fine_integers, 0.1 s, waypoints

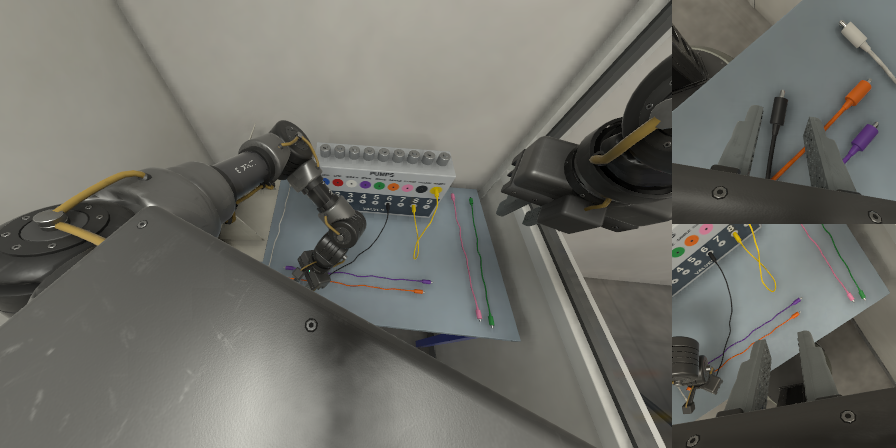R 388 -109 1352, 34 0 -94, 0 -100 0, 25. L 242 231 894, -46 32 -83, 56 83 1, 36. Base. Head 28 58. Camera 111 32 1609, 46 25 -85, 47 -88 0
38827,-10903,135178,-30913,40,-5479,2471,24204,23105,89355,-7524,-24463,-2424,3634,0,0,0,4887,10176

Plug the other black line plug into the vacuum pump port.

38757,-10836,135185,-30897,-22,-5478,2471,24269,23174,89454,-7557,-24472,-2454,3634,2,1,-4,4888,10148
